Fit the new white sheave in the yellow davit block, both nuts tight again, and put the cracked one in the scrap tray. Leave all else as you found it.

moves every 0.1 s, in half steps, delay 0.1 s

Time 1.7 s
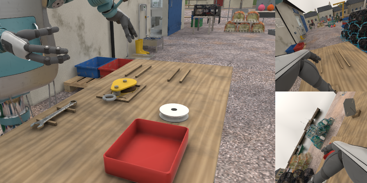C521 R447522405591495541539540417096t515488623i521606624m504606625e340561391 L493536505545589493485500401096t515512623i521394624m504394625e476468547

hold
R500506500e501516526 L500506500e503520505
R502520500e506544570 L500520500e509558513
R502536502e512566612 L502536500e513578512
R504552499500500502500e520570659 L502550502e511568504
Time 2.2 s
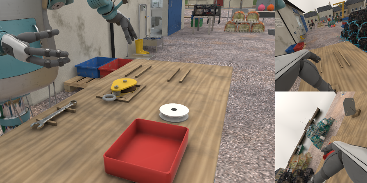C521 R447525405591495541539540417096t515488623i521606624m504606625e341565398 L493539505545589493485500401096t515512623i521394624m504394625e477474548

R505564495502500502500e515558624 L502554500e509552496
R507566493503502504500e505548556 L500550500500500500500e507544496
R507560493e502544508 L500544498e507540496
R505554497503500504500e504544499 L500540498e506538499
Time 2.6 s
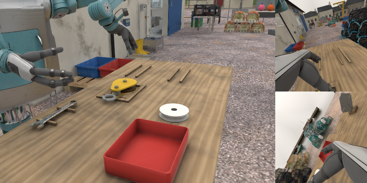C521 R448536404591496541538542418096t515488623i521606624m504606625e343578420 L493548505545589493485500401096t515512623i521394624m504394625e479486548

R504542499e511544496 L498532500e504538501
R504522499e514530497 L498516502e501524504
hold
hold
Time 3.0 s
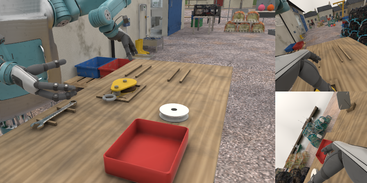C521 R450545403591497541538543418096t515488623i521606624m504606625e345586419 L493555505545589493485500401096t515512623i521394624m504394625e480493548

R498500500
L500502500
hold
B499501501
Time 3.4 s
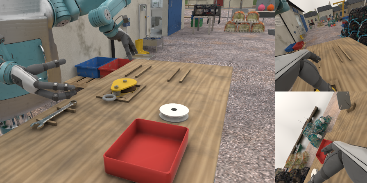C521 R449545403591497541538543418096t515488623i521606624m504606625e345586419 L493555505545589493485500401096t515512623i521394624m504394625e479493548

B496507503
B491517507
B486527511
B481535514
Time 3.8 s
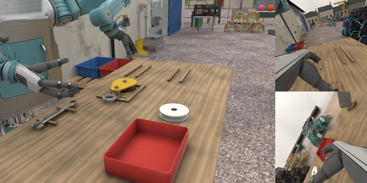C521 R450545407591497542539543419096t515488623i521606624m504606625e346586423 L493554510545589494486501401096t515512623i521394624m504394625e479493553

B476543517
B473549520
B470553523
B468556524
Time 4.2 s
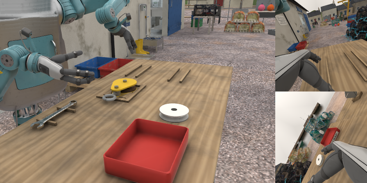C521 R457545437588497547544543421096t515488623i521606624m504606625e351586442 L493555541545589496492500400096t515512623i521394624m504394625e477493579

B468557524
B468557524
B469555524
B471552522
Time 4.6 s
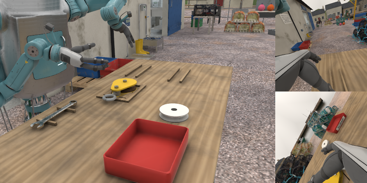C521 R462545473584497553549543424096t515488623i521606624m504606625e356586470 L491555580545589500499500400096t515512623i521394624m504394625e472493616

B474546519
B478539516
B483532514
B488523510
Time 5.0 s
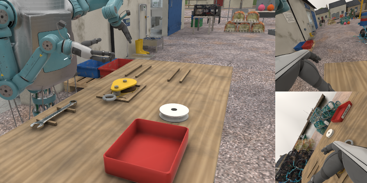C521 R464545501581497558553543427096t515488623i521606624m504606625e359586493 L487555609545589502505500400096t515512623i521394624m504394625e466493646

B492513506
hold
hold
hold
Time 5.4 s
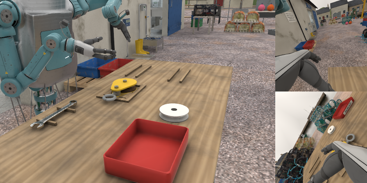C521 R464545508580497559555543428096t515488623i521606624m504606625e359586501 L485555616545589503506500400096t515512623i521394624m504394625e463493656

hold
hold
hold
hold
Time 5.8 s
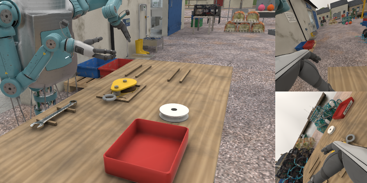C521 R465545507580497559555543428096t515488623i521606624m504606625e359586500 L485555616545589503506500400096t515512623i521394624m504394625e463493655

E496498
E477491
E446480
E413468
E390459
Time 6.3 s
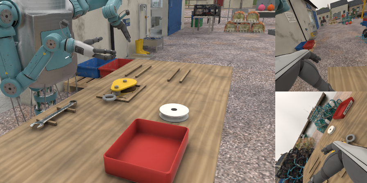C521 R465545507580497559555543428096t515488623i521606624m504606625e359586500 L485555616545589503506500400096t515512623i521394624m504394625e463493655

E383456
E394461
E422471
hold
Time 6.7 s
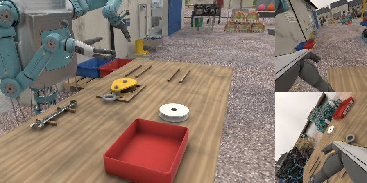C521 R465545507580497559555543428096t515488623i521606624m504606625e359586500 L485555616545589503506500400096t515512623i521394624m504394625e463493655

hold
hold
hold
hold
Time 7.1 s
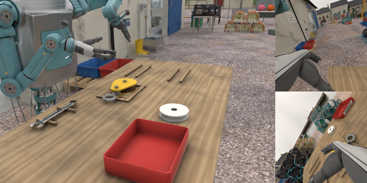C521 R465545507580497559555543428096t515488623i521606624m504606625e359586500 L485555616545589503506500400096t515512623i521394624m504394625e463493655

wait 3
L497504497497500503500
L493510488492498506500
L488518479488498510500
L481524469484496516500
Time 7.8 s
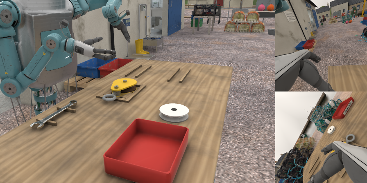C521 R465545507580497559555543428096t515488623i521606624m504606625e359586500 L484556615543590501507498400096t515512623i521394624m504394625e463493655

L474530459477494522500e507496489
L465532449471492527500
L454532436465488530500
L444530424461484535500e511502485
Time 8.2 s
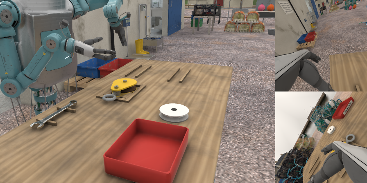C521 R465545507580497559554543428096t515488623i521606624m504606625e359586500 L480561608532594491511486402096t515512623i521394624m504394625e465493653

L438524411457480539500e513504484
L431512396452474543500e513502484
L425498383449468548500e515506480
L427480370447460552500e515506480
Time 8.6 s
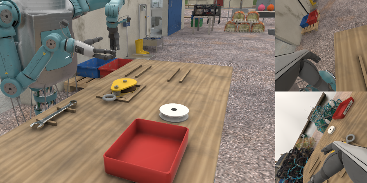C521 R465545507580497559555543428096t515488623i521606624m504606625e359586500 L465567587509592463533462414096t515512623i521394624m504394625e468494649

L434460359444454555500e515514480
L443440352444448558500e515514480
L458418350446440563500e516512476
L480402349449434567500e515514477
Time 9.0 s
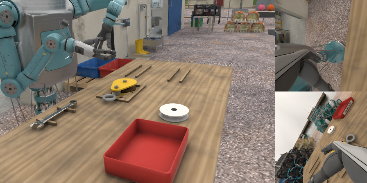C521 R465545507580497559555543428096t515488623i521606624m504606625e359586500 L451559557494572431572455448096t515512623i521394624m504394625e471495644

L508390355453428568500e515522474
L536386365458424572500e515522474
L561390380464422575500e515526474
L586400397468420577500e515532474
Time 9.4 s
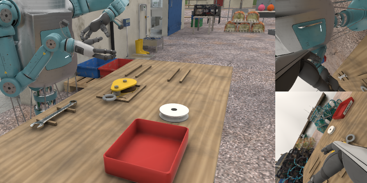C521 R465545507580497559554543428096t515488623i521606624m504606625e359586500 L451536527507546411599490503096t515512623i521394624m504394625e474498638

L607416416475418579500e513530476
L619442436484420581500
L623468457492422580500
L619496473499426579500e511536475
